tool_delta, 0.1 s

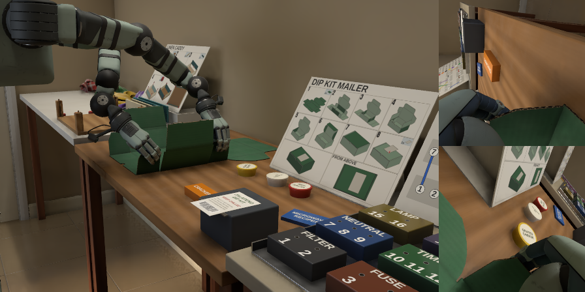R 4 347 1355, 3 100 3, 57 0 -82, 22, tips 13 20 104, 18 56 105, 4 55 106, -10 56 103. L -197 353 1234, 47 81 35, -58 -1 82, 22, tips 13 -21 105, 18 -55 105, 4 -56 105, -10 -55 103. Base. Camera 1198, 0 25 97, 100 0 0

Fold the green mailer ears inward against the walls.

R500500499500500500492t500503500i500495500m500494500r500494500 L499504499500500500491t500495500i500505500m500505500r500506500 B500500500
